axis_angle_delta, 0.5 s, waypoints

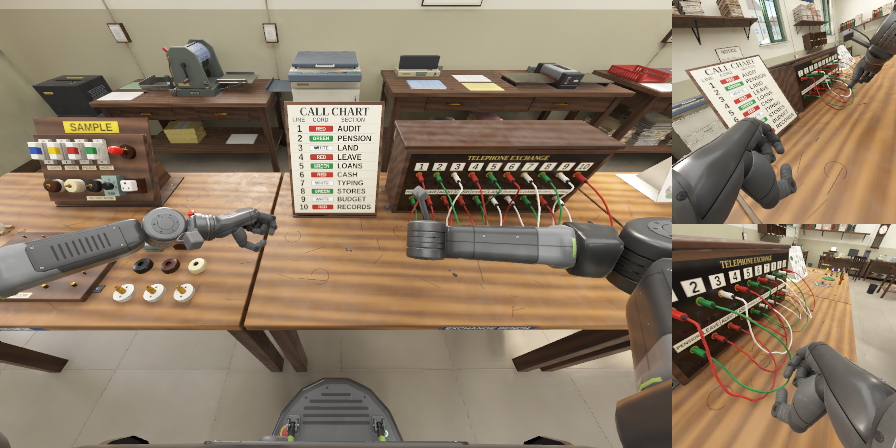R 474 -265 124, 52 3 -86, 11 -99 4, 7, tips 18 31 107, 18 63 108, 6 43 74, -10 40 66, -22 40 59. L 450 174 154, 1 -52 -85, -77 54 -34, 7, tips 18 -31 106, 18 -63 108, 6 -43 74, -10 -40 66, -21 -39 60. Base. Head 0 46. Camera 83 1 612, 68 0 -73, 0 -100 0

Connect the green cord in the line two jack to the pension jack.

right position: -1.8 2.2 1.2; rotation: -0.13 -0.13 0.98 41.4; thumb: 0.0 0.0 0.0; index: 0.0 0.0 0.0; middle: 0.0 0.0 0.0; ring: 0.0 0.0 0.0; little: 0.0 0.0 0.0
left position: 0.1 0.8 0.0; rotation: -0.69 -0.08 0.72 0.6; gripper: 0.7; thumb: 0.0 0.0 0.0; index: 0.0 0.0 0.0; middle: 0.0 0.0 0.0; ring: 0.0 0.0 0.0; little: 0.0 0.0 0.0
base: 0.0 0.0 0.0
